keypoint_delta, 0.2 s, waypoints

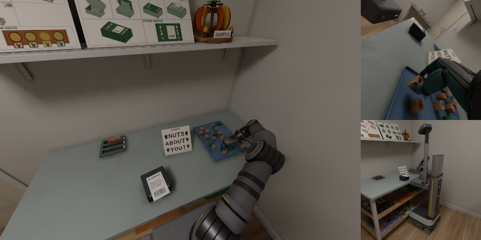R 269 616 490, -15 99 -1, -98 -15 -8, 11, tips 13 22 104, 13 54 105, 6 37 57. Base. Camera 677, 0 62 79, 100 0 0

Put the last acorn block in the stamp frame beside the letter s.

R490470510489498499511502501t501508498i502492498m500500497 B500500500
